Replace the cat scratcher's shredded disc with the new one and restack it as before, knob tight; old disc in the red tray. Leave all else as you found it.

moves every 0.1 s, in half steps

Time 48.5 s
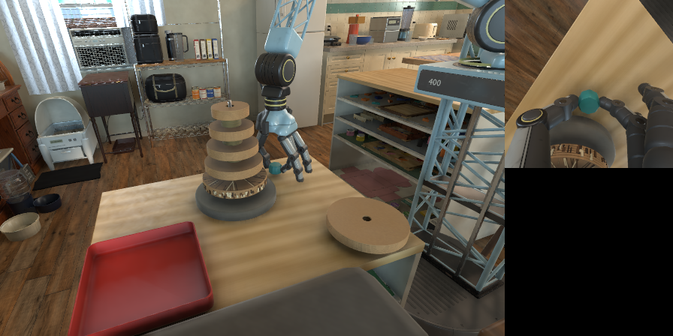C528 R513598442501600500584499446032t500471675i530594676m500527677r470594676e562434489

R500508500
R500508500
R500508500t500525491m500459481
R501510498
R501510498
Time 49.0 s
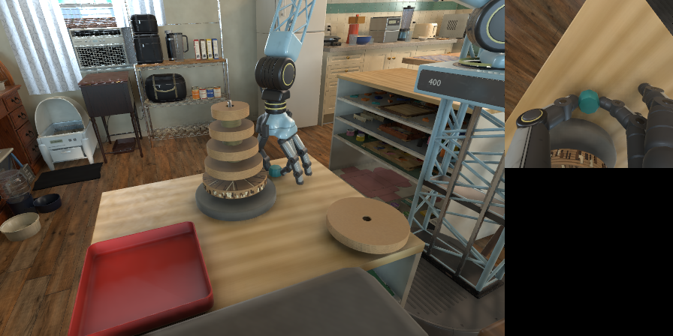C528 R513601442501600500584499446032t500471675i530594676m500526677r470594676e560436489

R500508500
R499506502
R500500500
hold
hold
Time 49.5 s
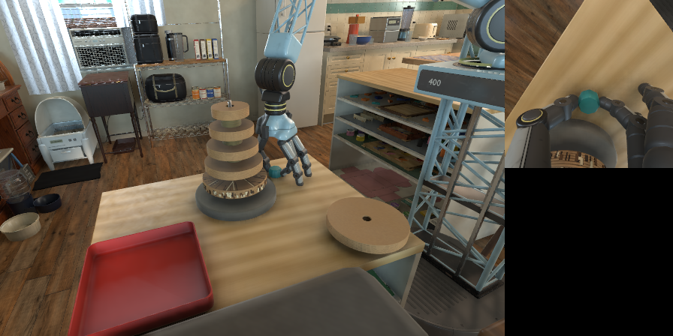C528 R513601442501600500584499446032t500471675i530594676m500526677r470594676e560436488

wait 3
Rt500520493m500467486r500501500
Rt500510499i500504498m500482495r500504498
Rt500475506i500512493m500514504r500512493
Rt500434496i500515491m500561499r500517489
Rt500417482i500519487m500587485
Rm500572481r500513490
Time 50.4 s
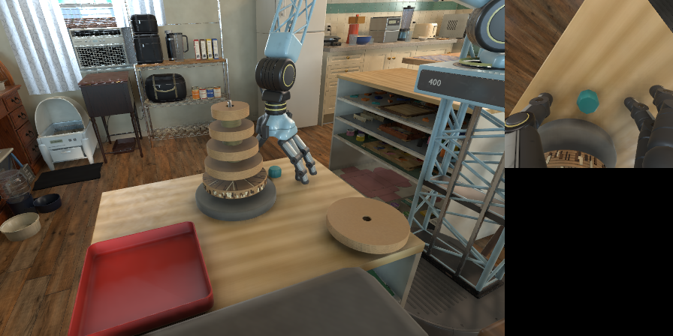C528 R513601442500600500584499446152t500409673i530612666m500592675r470611666e560436488

Rt500461481i500510493r500509493
Rt500481488i500505496m500516489
hold
hold
Rt500497497
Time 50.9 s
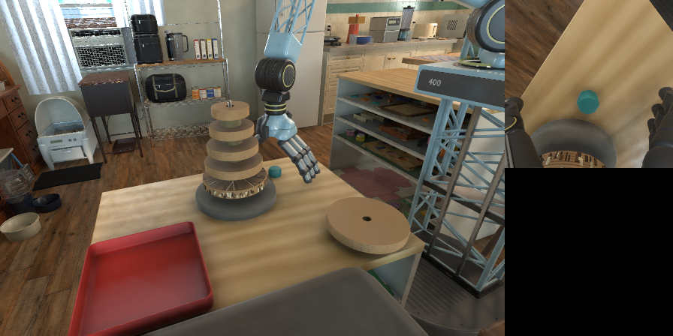C528 R513601442501600500584499446152t500381657i530619660m500617661r470618661e560436488

R500494500t500504504i500498501m500498501r500499501
R498474499500502500500t500509507i500494503m500494503r500494502
R493448494500504500500t500512510i500491506m500491506r500491506
R482418482499504502500t500513510i500489507m500489508r500489507
R471402471500504500500t500512509i500489508m500489508r500489508
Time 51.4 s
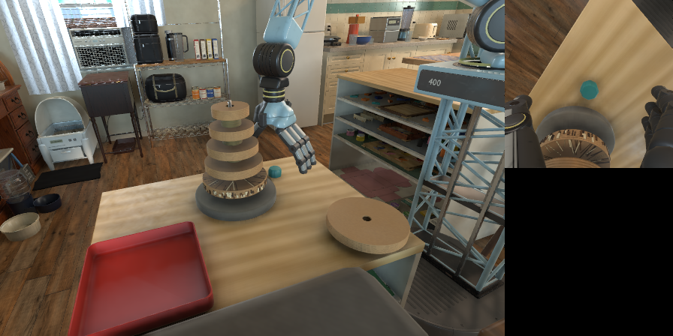C528 R511589440500600499583500444152t500393667i530608667m500607668r470608667e564431489

R458394459500504500500t500512508i500490507m500488508r500489508
R450396450500504500500t500512508i500490507m500488508r500489508
R443400444500504500500t500512506i500490507m500488507r500489507
R440402441500504500500t500512504i500489507m500489505r500488506e504486478
R438404440500504500500t500512501i500488504m500489502r500488503e499492475
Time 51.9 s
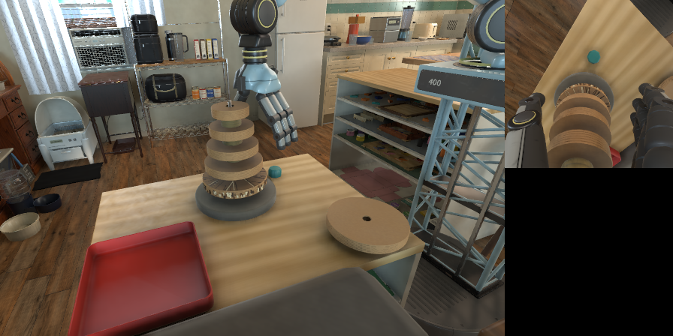C528 R498564427499600500581500441152t500410676i530593677m500590678r470591677e570422484

R438404440500504500500t500505500i500488502r500488501e496492470
R444410442500504500500t500497500i500489500m500495500r500495500e493494467
R449418448500504500500t500491499i500496500m500496500r500496500e492498469
R459438461500504500500t500496500i500498500e493500475
R470456473t500503500i500499500e493502481
